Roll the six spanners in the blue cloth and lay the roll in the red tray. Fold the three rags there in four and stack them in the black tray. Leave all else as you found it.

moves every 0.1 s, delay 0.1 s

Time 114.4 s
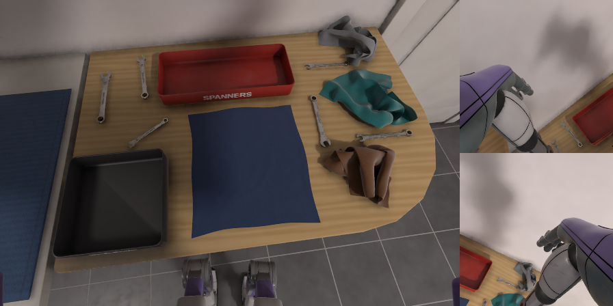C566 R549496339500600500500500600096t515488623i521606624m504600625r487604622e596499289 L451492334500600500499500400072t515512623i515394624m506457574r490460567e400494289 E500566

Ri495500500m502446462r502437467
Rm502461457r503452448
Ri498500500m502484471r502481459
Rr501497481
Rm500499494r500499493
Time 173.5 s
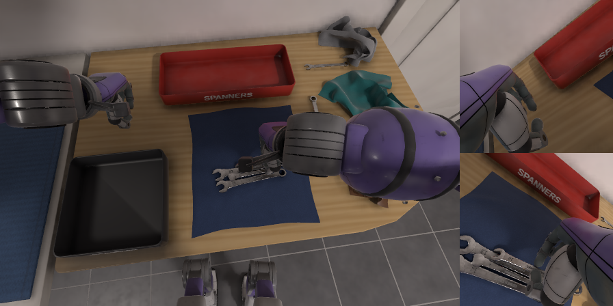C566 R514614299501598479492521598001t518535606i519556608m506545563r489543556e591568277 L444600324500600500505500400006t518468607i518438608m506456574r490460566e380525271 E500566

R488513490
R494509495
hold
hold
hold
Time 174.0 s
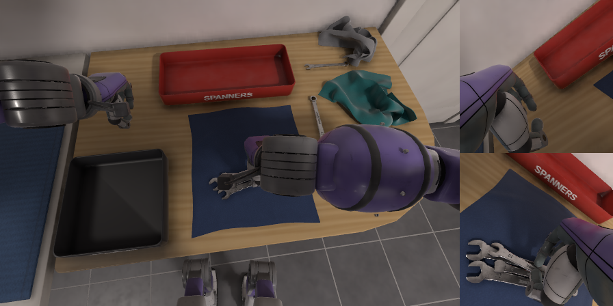C566 R511617296502598479492521597001t518535606i519556608m506545563r489543556e587572277 L444600324500600500505500400006t518468607i518438608m506456574r490460566e380525271 E500566

R500500500500499500500
R500501501500496500500
R500501502500493500500
R501501502500492500500
R500502502500492500500
R500502502500491500500
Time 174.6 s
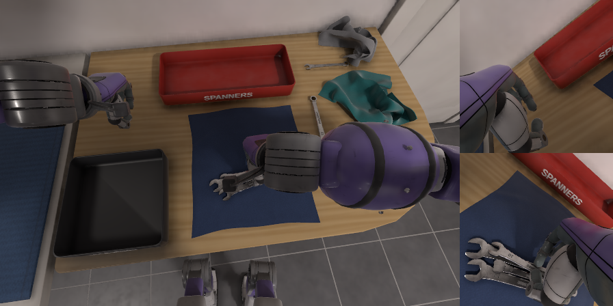C566 R511618297504598479481521596001t518535606i519556608m506545563r489543556e589570277 L444600324500600500505500400006t518468607i518438608m506456574r490460566e379525271 E500566

R500502502500491500500
hold
hold
hold
R500501500
R500503500
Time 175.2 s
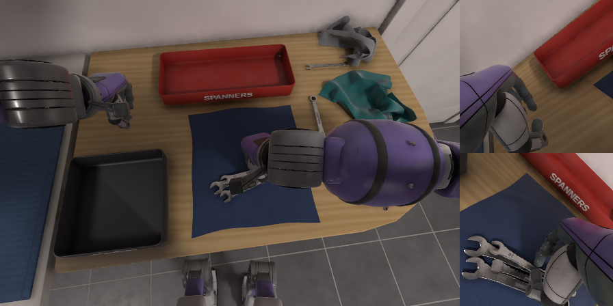C566 R511619297506598480474521594001t518535606i519556608m506545563r489543556e590569277 L444600324500600500505500400006t518468607i518438608m506456574r490460566e380525271 E500566

R500504500
R500504500
R500504500
hold
hold
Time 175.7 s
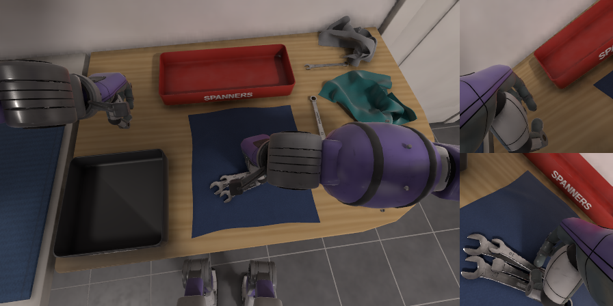C566 R511620297506598480474521594001t518535606i519556608m506545563r489543556e590569277 L444600324500600500505500400006t518468607i518438608m506456574r490460566e379525271 E500566

hold
Rt500503499i500497499
Rt500501500i500499500
Rt500499500i500501500
Rt500498500i500502500
Rt500497500i500503500
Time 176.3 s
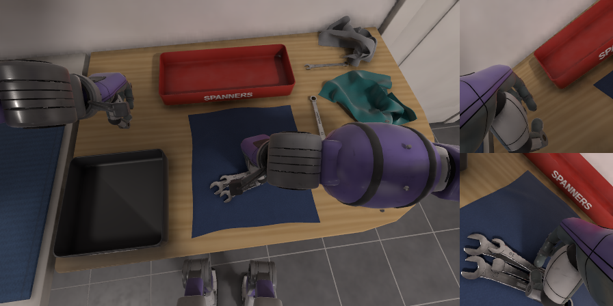C566 R511620297506598480474521594002t518534606i519557608m506545563r489543556e590569277 L444600324500600500505500400006t518468607i518438608m506456574r490460566e379525271 E500566

Rt500496500i499506500m500499504r500499503
Rt500498500m500498507r501498506
Rm500498507r501497507
Rm500500506r500499506
Rm500501504r500500504
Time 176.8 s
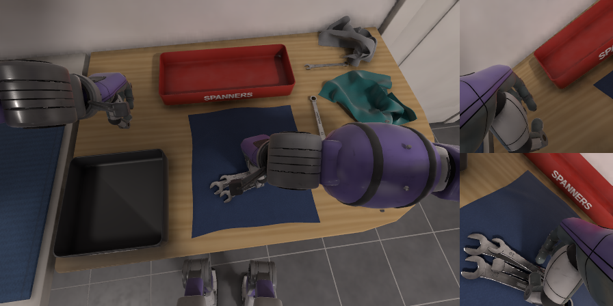C566 R511620297506598480474521594007t518531606i518563608m506543570r490540562e590569277 L444600324500600500505500400006t518468607i518438608m506456574r490460566e379525271 E500566

Rm500501503
hold
Rm500500501r500500501
R500493500500499500500t499498500i499502500
R500482500500497500500e502491508
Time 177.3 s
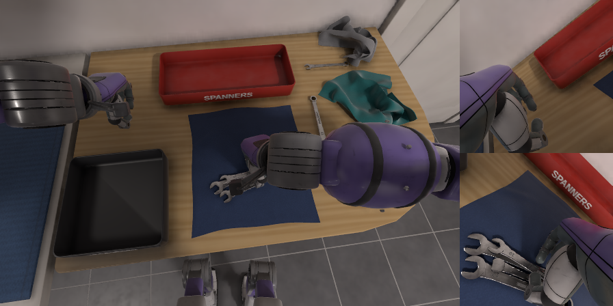C566 R511619297506598480473521594008t518530606i518564608m506544574r490540566e590569277 L444600324500600500505500400006t518468607i518438608m506456574r490460566e379525271 E500566

R501477501501493500500
R503479503502488501500t500499500
R508484507502484502500
R514488513502482502500
R519491518502481502500
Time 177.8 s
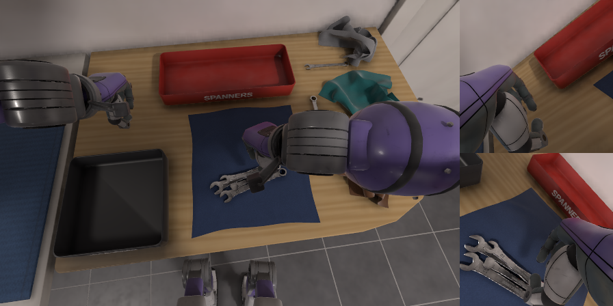C566 R515609301508599485449517584010t517529606i517565608m506544574r490540566e598560278 L444600324500600500505500400006t518468607i518438608m506456574r490460566e379525271 E500566

R523493522502481502500
R527494524503481503500
R529494526503480503500
R529496525503481502500
R528497525503481502500
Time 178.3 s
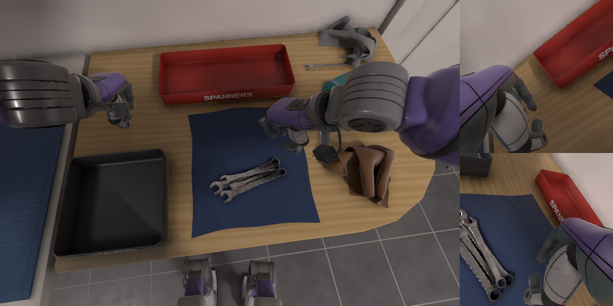C566 R529607314508599493422511562010t517529606i517565608m506544574r490540566e610546271 L444600324500600500505500400006t518468607i518438608m506456574r490460566e379525271 E500566

R527499522502481502500
R525500519501481503500
R525502518501481503500
R526503518501480503500
R525505517501480503500
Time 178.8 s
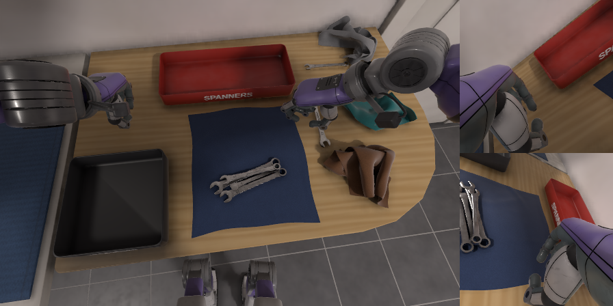C566 R542607324505600497406506535010t517529606i517565608m506544574r490540566e613541268 L444600324500600500505500400006t518468607i518438608m506456574r490460566e379525271 E500566

R524506517501481503500e497500506
R522508516501481503500
R521510516501480503500
R516515514501483502500
R510521511501487501500
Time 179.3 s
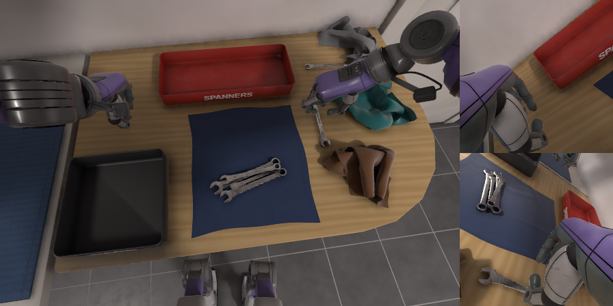C566 R553612332500600500400500502010t517529606i517565608m506544574r490540566e610543273 L444600324500600500505500400006t518468607i518438608m506456574r490460566e379525271 E500566

R505519507500492500500
R502510503
hold
hold
hold
